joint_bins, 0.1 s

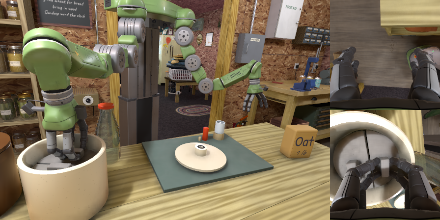R joints 51 46 30 25 119 147 -66, 424 -630 131, -14 14 -98, -70 69 20, 22, tips 18 -19 146, 18 19 147, -18 19 146, -18 -18 146. L joints 34 23 -1 100 127 147 158, 502 443 69, 21 1 -98, -37 -93 -9, 126, tips 18 74 147, 18 -74 147, -18 -74 147, -18 74 147. Torso joints 807. Base. Camera 900 -769 396, -67 67 -31, 70 71 4

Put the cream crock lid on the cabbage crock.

128 128 131 126 126 130 126 44 128 128 128 128 128 128 128 128 128 128 128 128 128 128 128 128 128 128 128 255 128 128 128 128 128 128 128 128 128 128 128 128 128 128 128 128
